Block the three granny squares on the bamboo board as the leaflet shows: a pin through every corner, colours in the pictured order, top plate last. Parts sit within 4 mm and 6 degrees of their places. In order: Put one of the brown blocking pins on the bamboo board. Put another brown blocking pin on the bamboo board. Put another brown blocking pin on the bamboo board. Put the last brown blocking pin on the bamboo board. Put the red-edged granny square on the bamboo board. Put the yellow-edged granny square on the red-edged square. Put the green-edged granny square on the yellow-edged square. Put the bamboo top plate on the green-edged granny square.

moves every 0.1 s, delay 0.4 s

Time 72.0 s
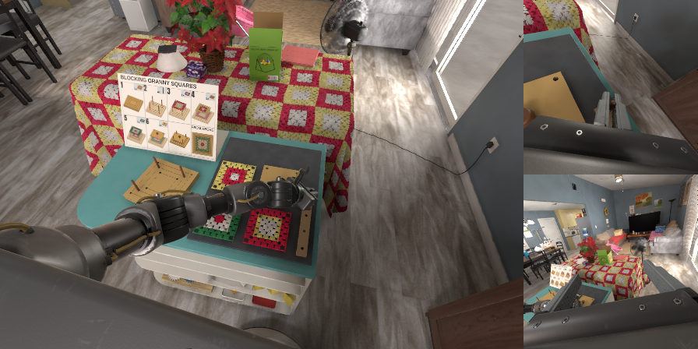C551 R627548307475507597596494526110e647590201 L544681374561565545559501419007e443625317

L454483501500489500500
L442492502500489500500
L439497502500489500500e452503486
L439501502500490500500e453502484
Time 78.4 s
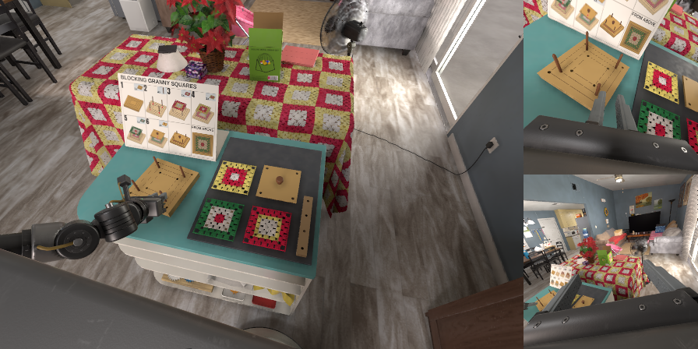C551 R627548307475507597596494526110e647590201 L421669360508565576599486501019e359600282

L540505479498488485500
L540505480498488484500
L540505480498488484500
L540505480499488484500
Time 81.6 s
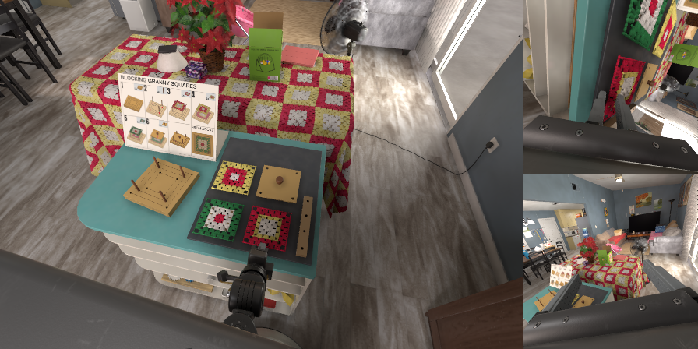C551 R627548307475507597596494526110e647590201 L499690326516563576514422561019e432647246

L500505501
L500505500
L500500500
hold
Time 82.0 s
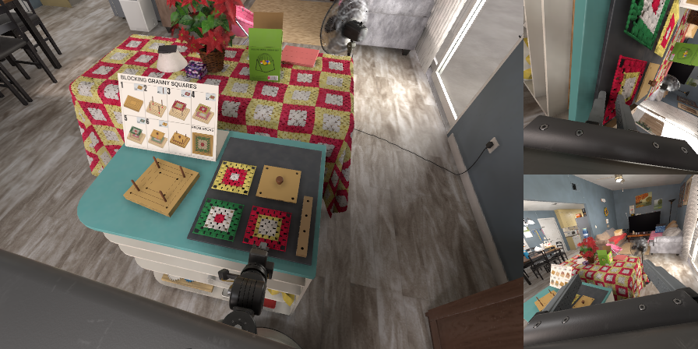C551 R627548307475507597596494526110e647590201 L500692328517563576514422561019e432647247

hold
hold
hold
hold
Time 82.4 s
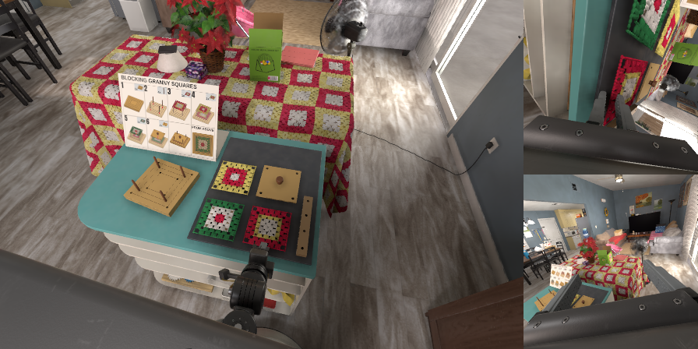C551 R627548307475507597596494526110e647590201 L500692328517562576514422561019e432647247

L500499501
L501499503
L501499506
L502500509
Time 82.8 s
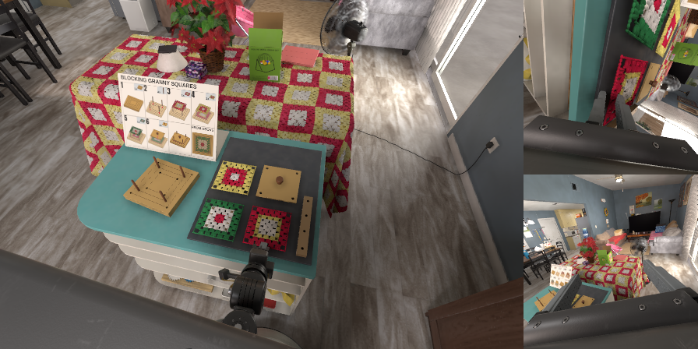C551 R627548307475507597596494526110e647590201 L500692328517562576514422561019e432647247

L502500513
L504500517
L504500518
L504499518
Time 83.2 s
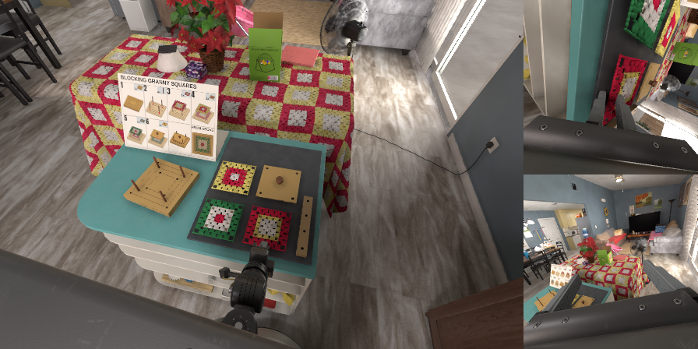C551 R627548307475507597596494526110e647590201 L500692329517563576514422561019e433648248

L504499518
L503500517
L502500511
L501500504
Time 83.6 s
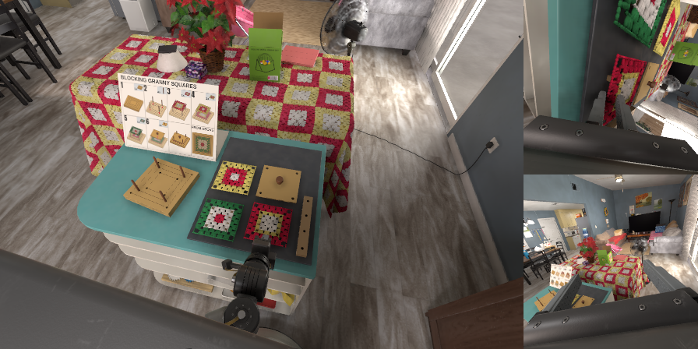C551 R627548307475507597596494526110e647590201 L502692336517563576514422561019e435648253

hold
L500499500500500500481
hold
hold
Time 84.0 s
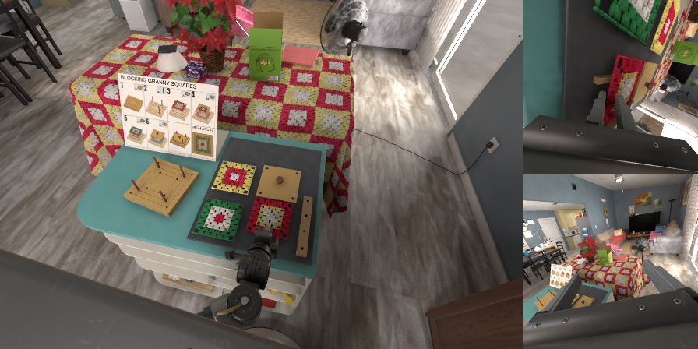C551 R627548307475507597596494526110e647590201 L503692341517563576514422561019e436648257

L499502500500500500500
hold
hold
hold
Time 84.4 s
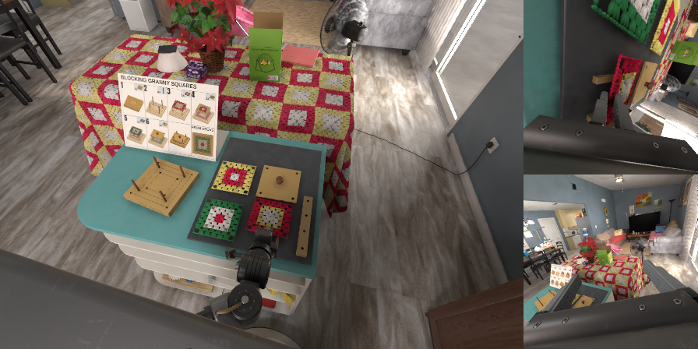C551 R627548307475507597596494526110e647590201 L503691342517562576514422561012e436648257

L499495499505500499500
L499488497512500497500
L498484495517500496500
L497483495518500496500
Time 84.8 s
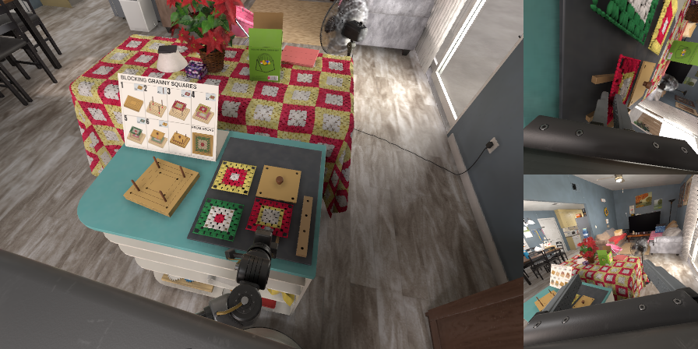C551 R627548307475507597596494526110e647590201 L503691342517561577514421559011e436648257

L495482496518500496500
L494481497517500496500
L489476498515500496500
L483471500514500497500
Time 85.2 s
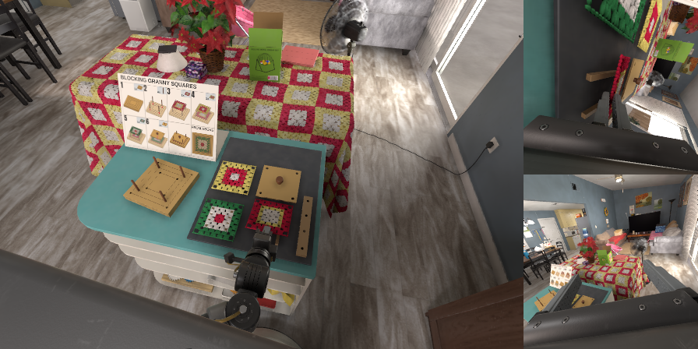C551 R627548307475507597596494526110e647590201 L503687341519548585511412547007e434648254

L473469503514500497500
L466471507514501497500
L458479513509502498500e456492512
L451487517504502499500e449488516
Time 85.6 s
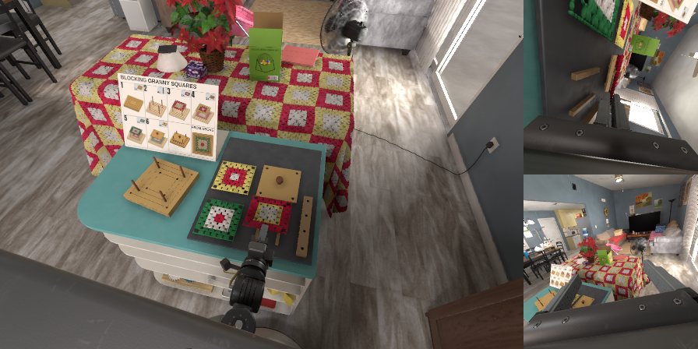C551 R627548307475507597596494526110e647590201 L499677340521524595505403523005e428647251

L447494519501502500500
L448498519501503500500
L448499520501503500500
L448500519501503500500
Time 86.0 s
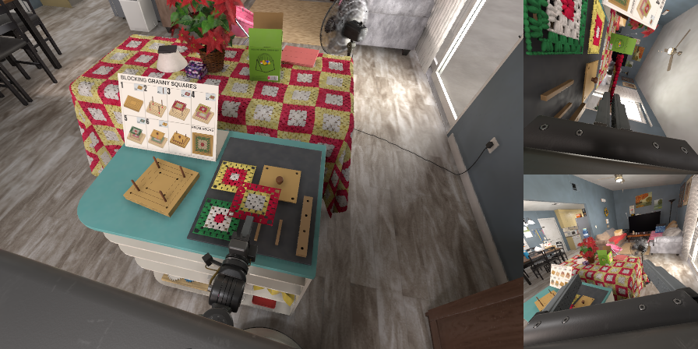C551 R627548307475507597596494526110e647590201 L487668342523509597502400509005e416646253

L448501519500502500500
L448501520500502500500
L449500520500503500500
L449500520501503500500
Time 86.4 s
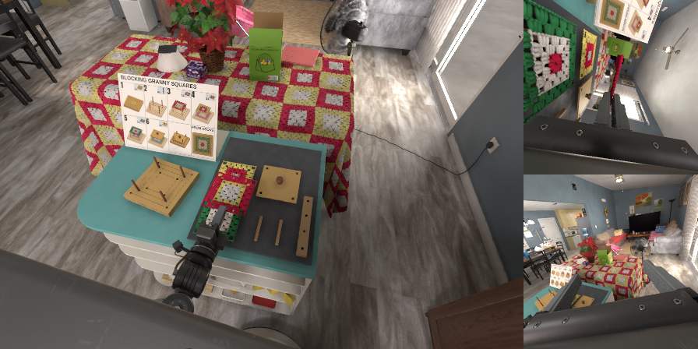C551 R627548307475507597596494526110e647590201 L467666350527508596502400507005e396639259

L448500519501503500500e470474514
L448500519500503500500
L448500519500502500500
L448500520500502500500
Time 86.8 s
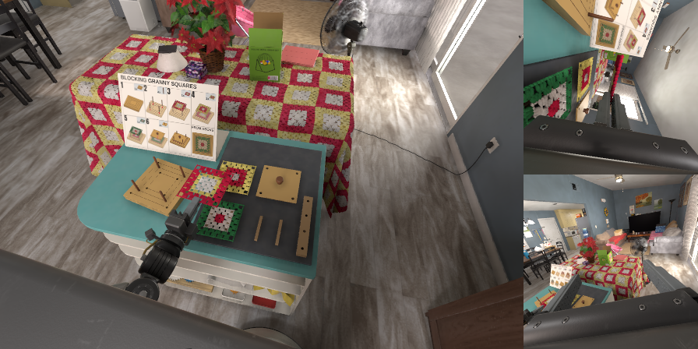C551 R627548307475507597596494526110e647590201 L446667358530507595502400507005e380629264

L449500519500502500500
L450501519500503500500
L454505517
L461509515501502500500
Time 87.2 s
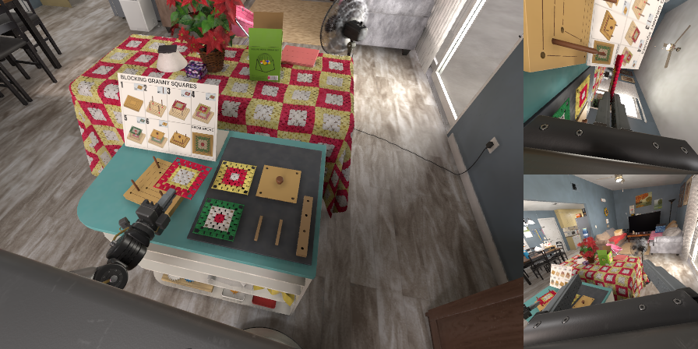C551 R627548307475507597596494526110e647590201 L425667366534507594503400506005e369619269

L475513509
L487514505
L497509502
hold
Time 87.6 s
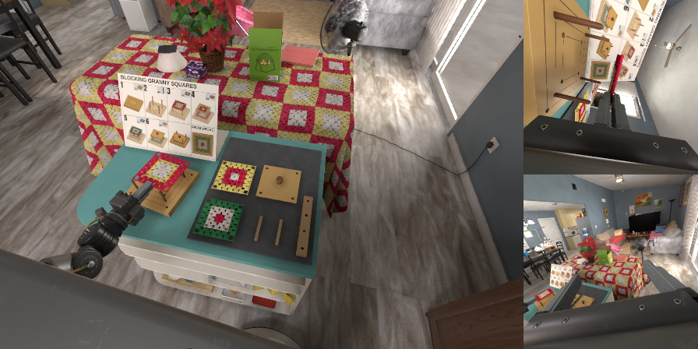C551 R627548307475507597596494526110e647590201 L405667373538506592502400506005e365613272

L500501499
hold
hold
hold
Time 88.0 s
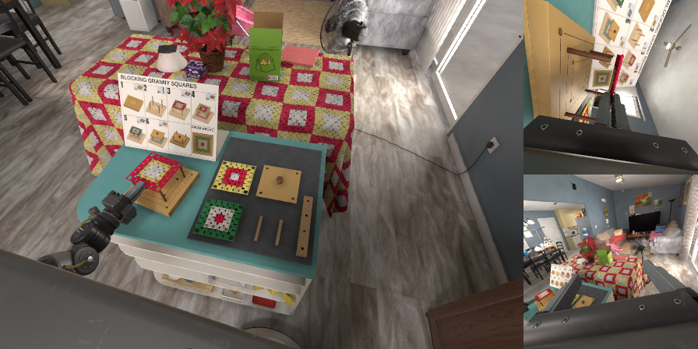C551 R627548307475507597596494526110e647590201 L398672376539505592502400505005e369617274

hold
L500501501
L500502501
L501503502501500499500
L501503502
L501504501
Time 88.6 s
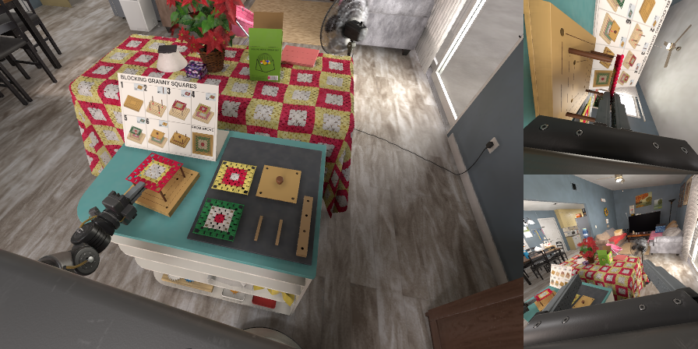C551 R627548307475507597596494526110e647590201 L398672376538506592503400505005e369617274

L500504501
L500506500
L500506500
L500506499
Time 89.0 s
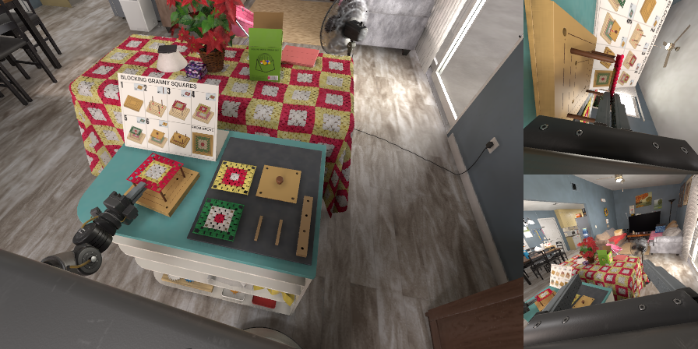C551 R627548307475507597596494526110e647590201 L398674377539505592502400504005e371619274

L500506500
L500507500
L500507500498500501500
L500507500497500502500
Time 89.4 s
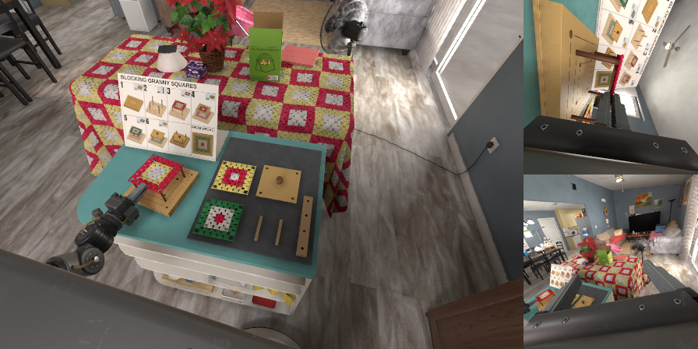C551 R627548307475507597596494526110e647590201 L398676377539505592502400504005e373621274

L500506500497500502500
L500507500497500501500
L500507501496500501500
L500507501496500501500
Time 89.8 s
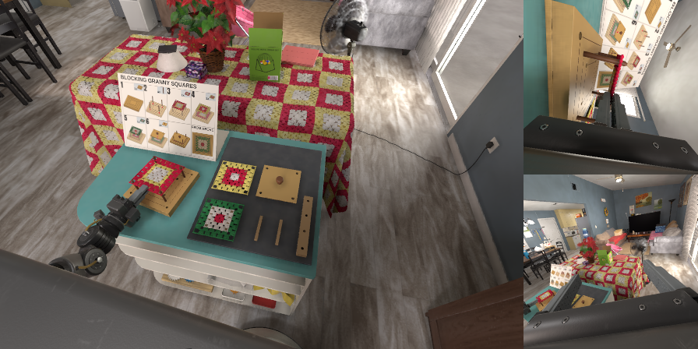C551 R627548307475507597596494526110e647590201 L398679377538506592503400506005e374622275

L500506500497500501500
L500507500497500502500
L499507500497500502500
L500505500497500501500
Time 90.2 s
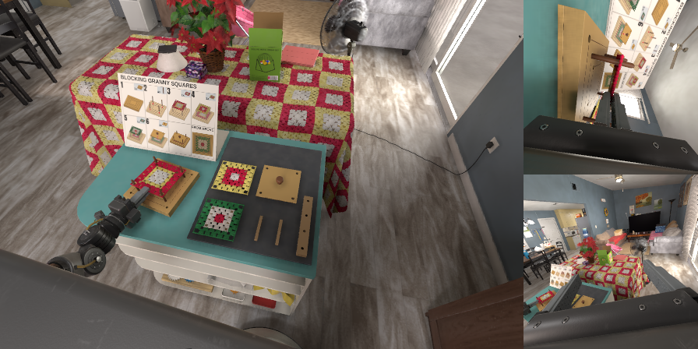C551 R627548307475507597596494526110e647590201 L398681377538511592504401511005e373621276

hold
L500501500
hold
hold
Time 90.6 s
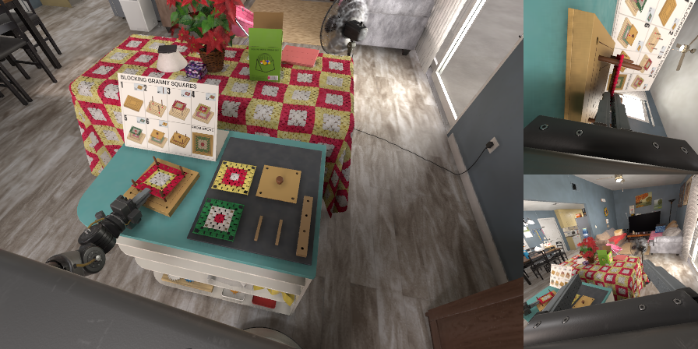C551 R627548307475507597596494526110e647590201 L398684377538516591507401515005e373620276

hold
L500499500500500500514
hold
hold
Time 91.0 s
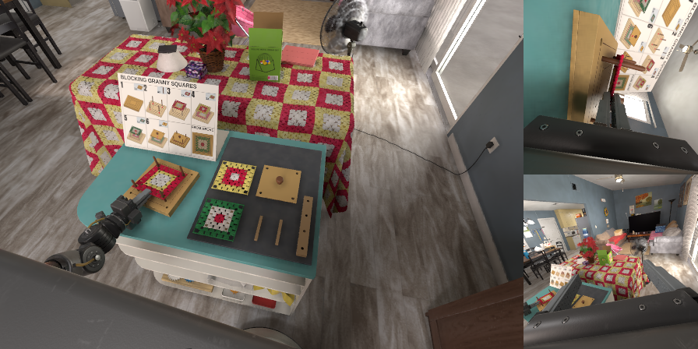C551 R627548307475507597596494526110e647590201 L398685377538517591507401516005e373620276

hold
L500501500499500501500
L500504501493500503500
L500506502486500506500
L500505501482500507500
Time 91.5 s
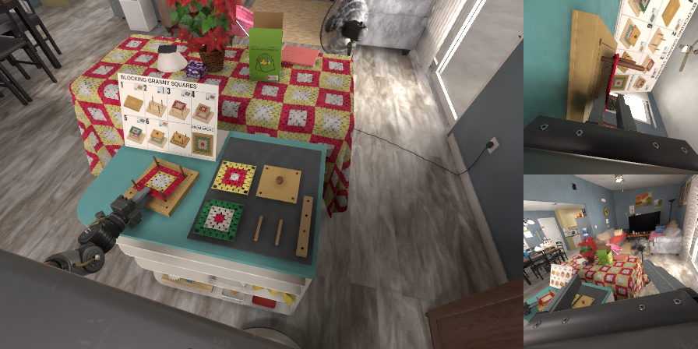C551 R627548307475507597596494526110e647590201 L398685377538517591507401516019e373620276

L500502499482500507500
L500501497482500507500
L499501496482501508500
L499502496482501508500
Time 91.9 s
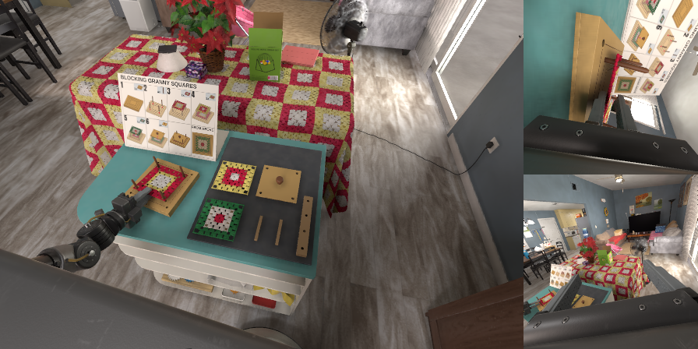C551 R627548307475507597596494526110e647590201 L398686377536533587513406531019e366612279

L498500495483500507500
L496493491489499504500
L494483487
L494468485500499500500
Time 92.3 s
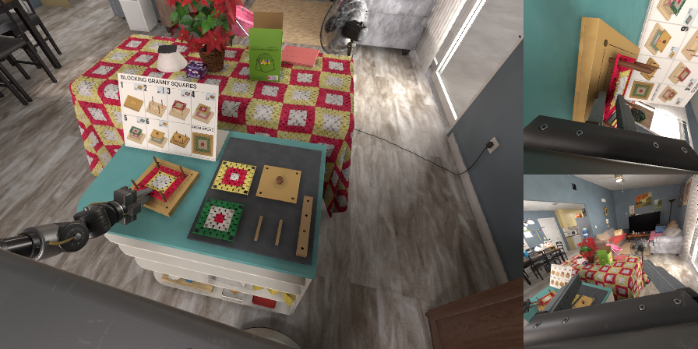C551 R627548307475507597596494526110e647590201 L398687376532554577521416550019e361603283

L499457488501498500500
L516459492501497500500
L535471497501496499500e498490505
L549485501502496499500
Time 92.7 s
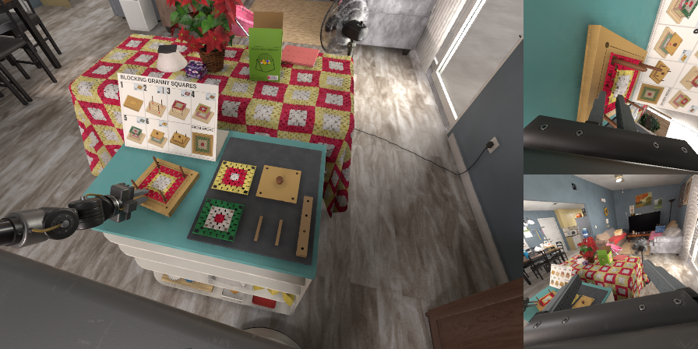C551 R627548307475507597596494526110e647590201 L396683372528565570525424561019e356593285

L554493504502497499500
L555498504501497499500
L554497505501497499500
L556498504501497500500
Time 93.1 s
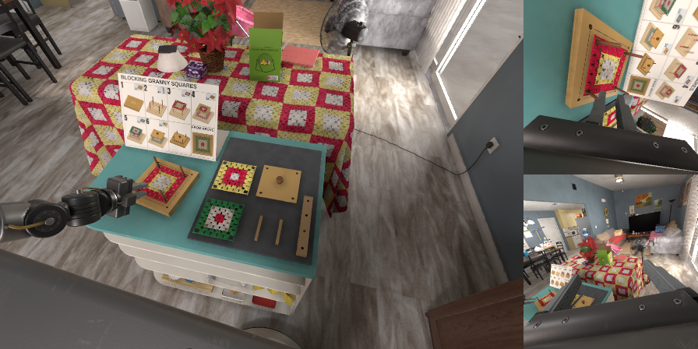C551 R627548307475507597596494525110e647590201 L407668370525564573521423560019e352584286

L557497504501497500500
L557498504501496500500
L556498504502496499500
L556500504502497499500e545541510
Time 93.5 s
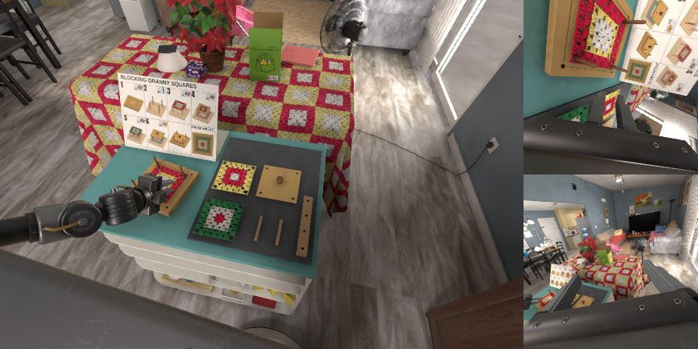C551 R627548307475507597596494526110e647590201 L429667371522562575518422560019e361600288

L552504505501497500500e547536511
L546517507501497500500
L535532508
L521541508
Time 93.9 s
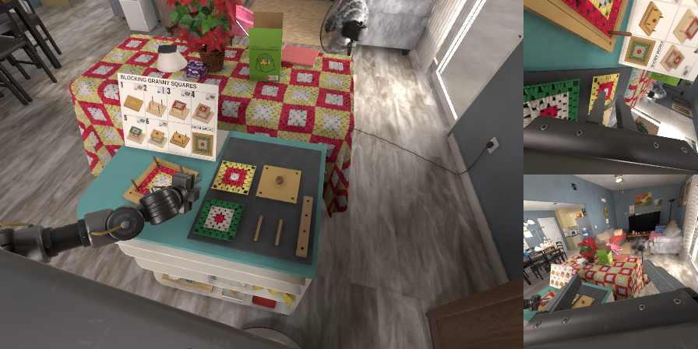C551 R627548307475507597596494525110e647590201 L452666373519561577515421559019e376617291

L508540508
L501533506
L499523503
L499512501
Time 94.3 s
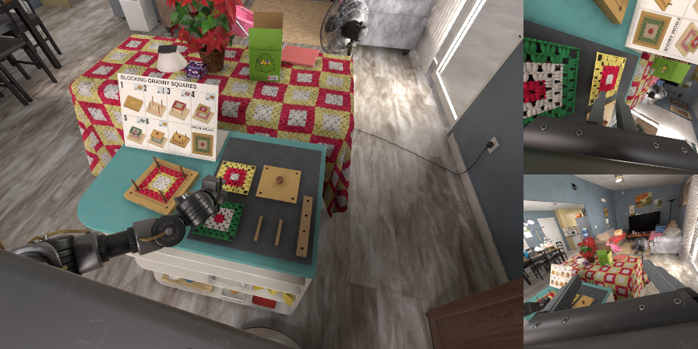C551 R627548307475507597597494525110e647590201 L467677376517560578513420559019e394629294

hold
hold
hold
L499501501
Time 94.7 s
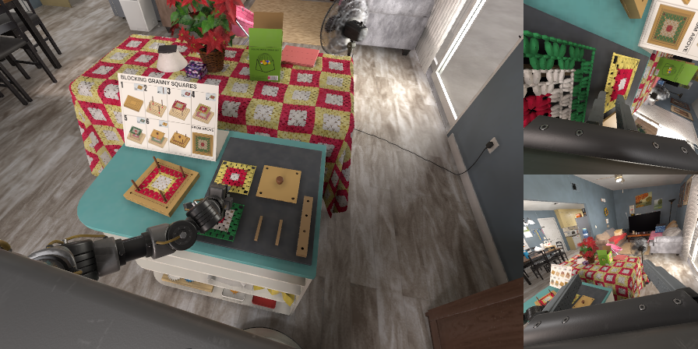C551 R627548307475507597596494526110e647590201 L468687378517560578513420559019e398631293

L500506505
L502510509
L502511509
L502508507
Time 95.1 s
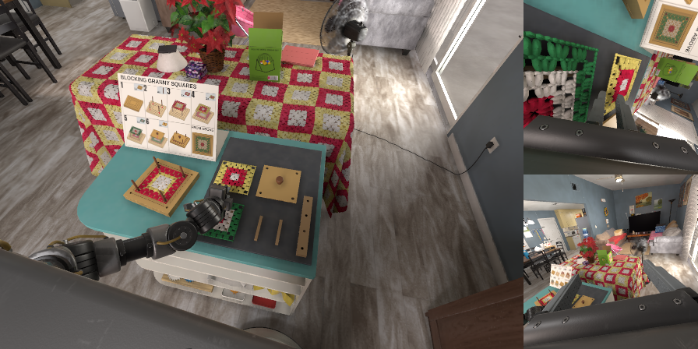C551 R627548307475507597596494526110e647590201 L467687378517560578513420559019e398632293

L501505507
L501502508
L502500512
L503499514
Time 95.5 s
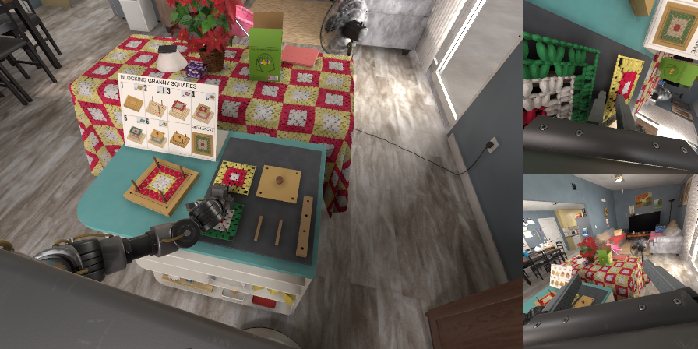C551 R627548307475507597596494526110e647590201 L468691381517560578513420559019e401632294

L504499516
L504499517
L504500517
L503500517
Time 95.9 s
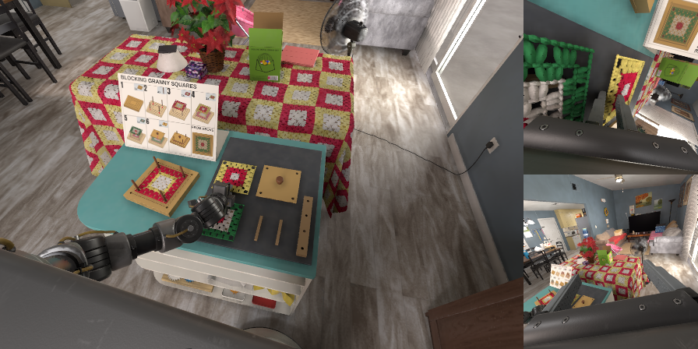C551 R627548307475507597596494526110e647590201 L469692386517560578513420559019e404632297

L503500516
L503500515
L502499510
hold
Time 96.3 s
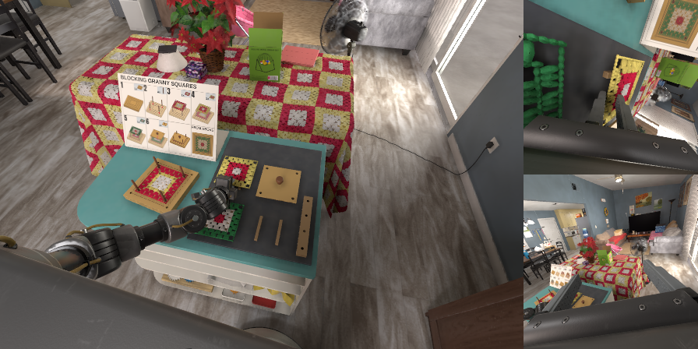C551 R627548307475507597596494526110e647590201 L470692392517560578513420559019e407632299

hold
L500500500500500500481
L500500500
hold
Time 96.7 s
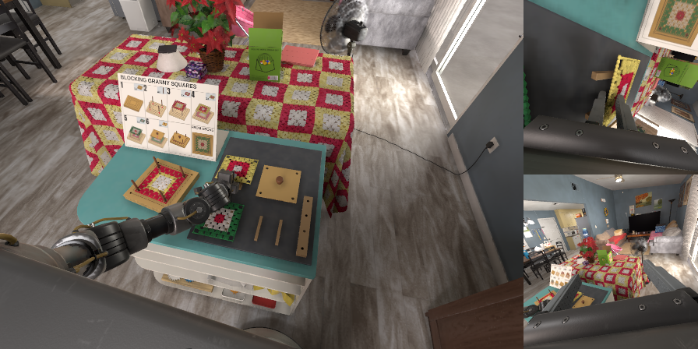C551 R627548307475507597596494526110e647590201 L471692396517560578513420559019e410631303

hold
hold
hold
L500496498505501499500
